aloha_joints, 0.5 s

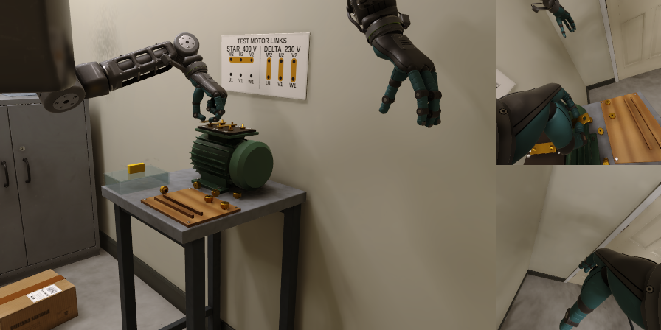R joints 106 -6 -127 50 -76 100 -39, 629 -67 277, 3 3 -100, -7 -100 -3, 96, tips 15 -12 123, 21 106 124, 4 106 125, -13 107 122. L joints 8 51 11 93 85 -94 -52, 456 446 189, -11 -7 -99, -54 84 0, 5, tips 18 -32 106, 19 -59 109, 7 -45 63, -10 -43 55. Torso joints 359. Base. Camera 31 -580 370, 46 85 -26, 88 -47 2
[0.135, 0.888, 0.190, 1.627, 1.492, -1.636, -0.914, 0.05, 0.018, -0.032, 0.106, 0.019, -0.059, 0.109, 0.007, -0.045, 0.063, -0.010, -0.043, 0.055, 1.849, -0.103, -2.214, 0.867, -1.322, 1.742, -0.689, 1.00, 0.015, -0.012, 0.123, 0.021, 0.106, 0.124, 0.004, 0.106, 0.125, -0.013, 0.107, 0.122, 0.359, 0.000, 0.000, 0.000]

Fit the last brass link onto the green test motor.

[0.626, 0.818, -0.181, 1.239, 1.393, -1.740, -1.224, 0.00, 0.018, -0.039, 0.101, 0.021, -0.047, 0.103, 0.007, -0.045, 0.063, -0.010, -0.043, 0.056, 1.849, -0.102, -2.213, 0.869, -1.321, 1.742, -0.688, 1.00, 0.015, -0.012, 0.123, 0.021, 0.106, 0.124, 0.004, 0.106, 0.125, -0.013, 0.107, 0.122, 0.359, 0.000, 0.000, 0.000]
